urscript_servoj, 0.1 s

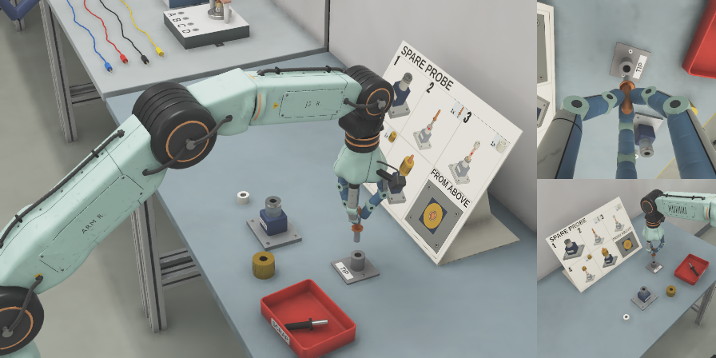R joints -19 38 55 -3 76 -160, 580 201 130, 0 1 -100, -100 2 0, 6, tips 0 -11 146, 11 6 146, -9 5 147. Torso joints 179. Camera 201 -1008 1066, 14 81 -56, 98 -19 -2
servoj([-0.3332, 0.6625, 0.9651, -0.0529, 1.3327, -2.7861])
rq_move(244)
set_thumb([0.000, -0.011, 0.146])
set_index([0.011, 0.006, 0.146])
set_middle([-0.009, 0.005, 0.147])
set_torso([0.179])

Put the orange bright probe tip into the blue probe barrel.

servoj([-0.3862, 0.6035, 1.0062, -0.0621, 1.3545, -2.7940])
rq_move(255)
set_thumb([0.000, 0.001, 0.139])
set_index([-0.005, -0.003, 0.136])
set_middle([0.008, -0.004, 0.136])
